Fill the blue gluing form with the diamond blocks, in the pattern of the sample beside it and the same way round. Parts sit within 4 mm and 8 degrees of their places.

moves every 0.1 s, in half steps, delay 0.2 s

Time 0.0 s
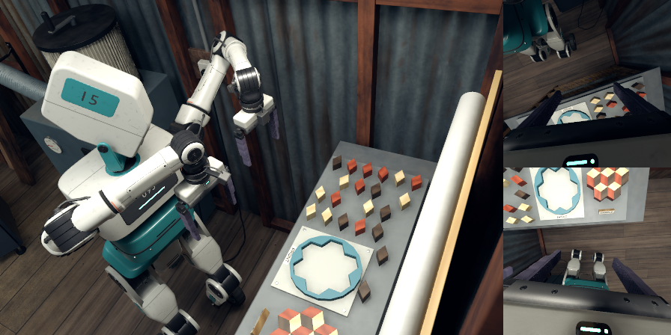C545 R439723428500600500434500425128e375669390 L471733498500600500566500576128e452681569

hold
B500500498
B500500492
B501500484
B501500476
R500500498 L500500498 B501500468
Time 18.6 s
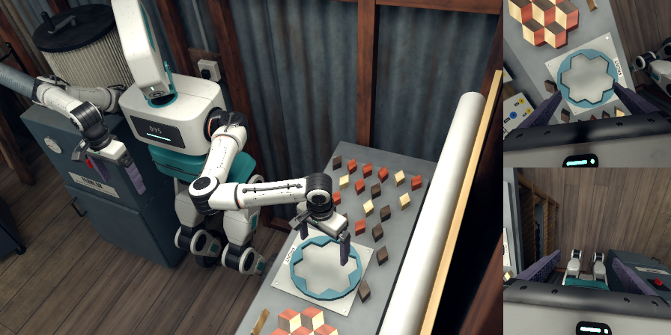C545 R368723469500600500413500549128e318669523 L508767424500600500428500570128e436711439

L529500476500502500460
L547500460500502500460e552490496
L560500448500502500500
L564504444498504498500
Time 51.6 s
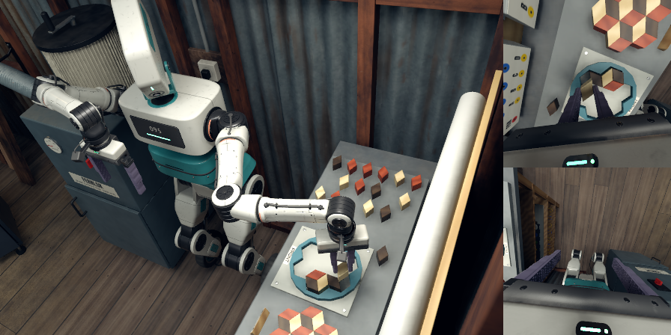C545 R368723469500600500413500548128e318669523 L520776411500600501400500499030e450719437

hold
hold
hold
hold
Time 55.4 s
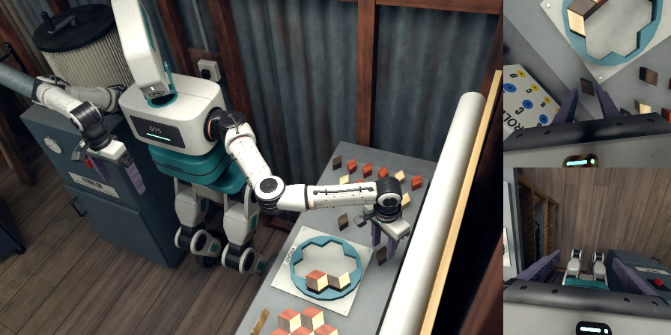C545 R368723469500600500413500549128e318669523 L552784429500600500446500584046e478722442

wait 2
L498512500
L498524500
L500524500
L502516500500500500475
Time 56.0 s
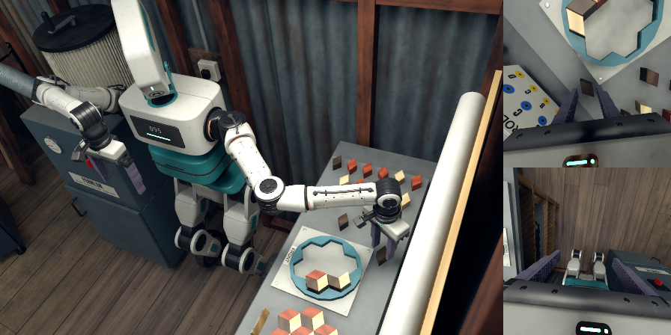C545 R368723469500600500413500549128e318669523 L551786429500600500446500584046e478722442

L500508500
hold
hold
L500500500
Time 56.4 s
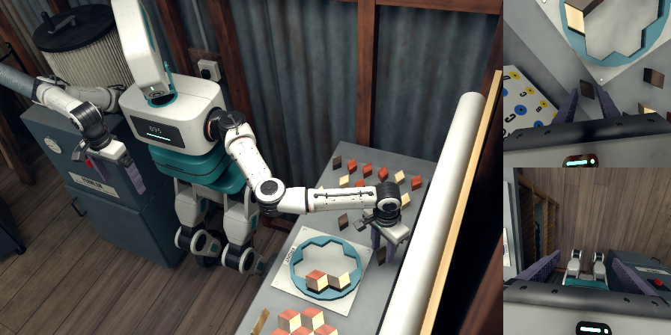C545 R368723469500600500413500548128e318669523 L551789429500600500446500584046e478724442

hold
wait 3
L500486500
L498468500500498500500
L484450498500484500500
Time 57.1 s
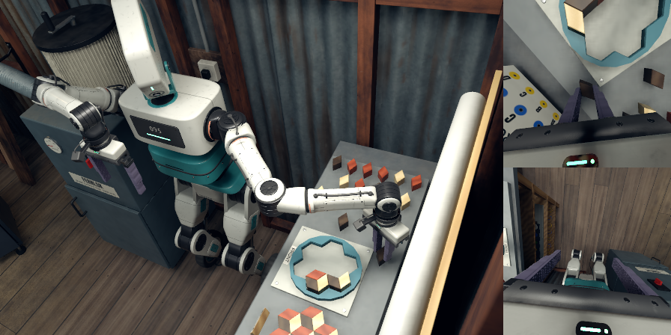C545 R368723469500600500413500549128e318669523 L551789429500600500446500584030e478724442

L463442496500470500500
L430454491500464500500
L404474488500462500500
L392490487502462500500e397496483
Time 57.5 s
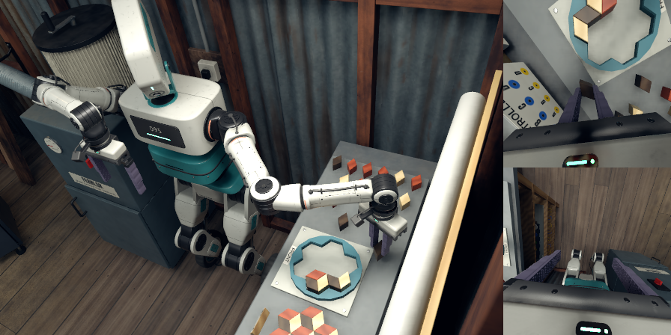C545 R368723469500600500413500548128e318669523 L548779429500600500437500577030e474720441

Re500500500 L390498487502462502500e396502491
L389500486500462502500e397510499
L392502487500462502500e398500507
L390504487502462502500e399486515
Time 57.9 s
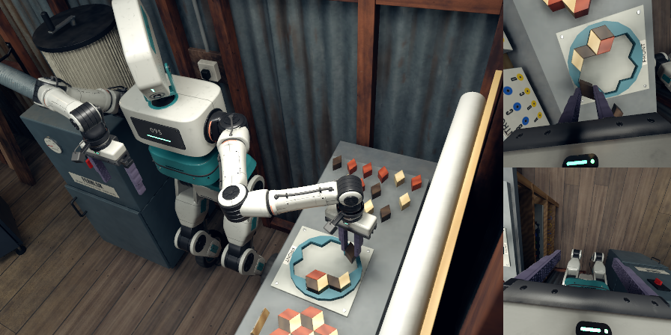C545 R368723469500600500413500548128e318669523 L525775426501600499417501556030e451720437

L392500487502462502500e400480522
L406502489500462502500
L426506491500462502500
L453508494500462502500
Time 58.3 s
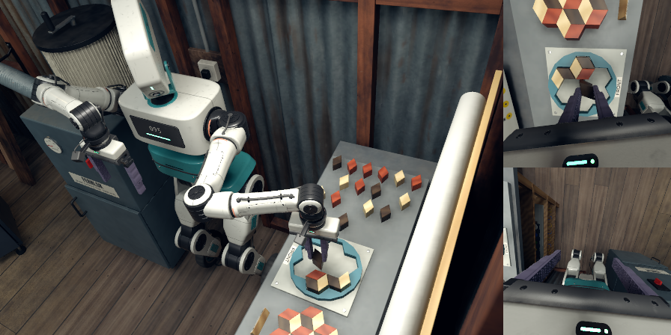C545 R368723469500600500413500549128e318668523 L501775424501600500404501529030e428718441

L473506495500466502500
L488504498500480500500
L496502500500494500500
hold
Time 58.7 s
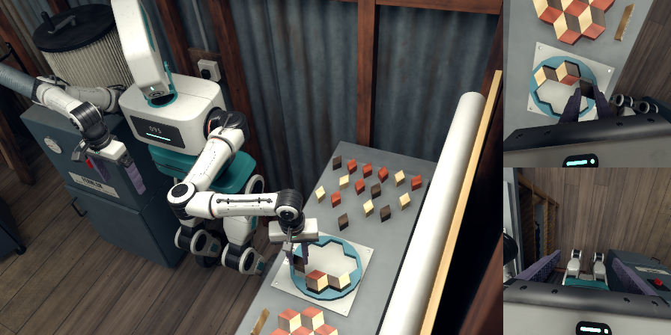C545 R368723469500600500413500548128e318669523 L489777422500600500400500501030e418720444

hold
hold
L500510500
L502522502
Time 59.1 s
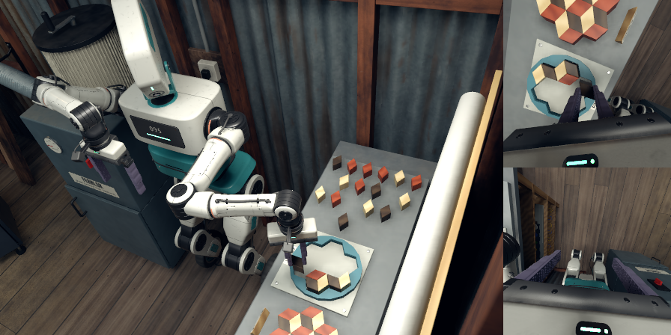C545 R368723469500600500413500548128e318669523 L489777422500600500400500499030e417720445

L502526500
L502526498
L502528498
L500526500
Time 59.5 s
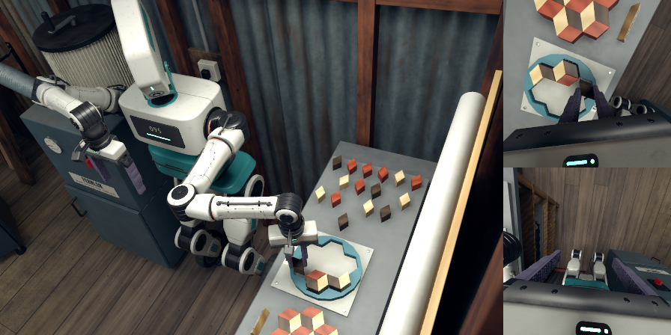C545 R368723469500600500413500549128e318669523 L489781423500600500400500499030e418722444

L500518500
L500508500500498500510
L500502500500500500506
L500500500500500500500
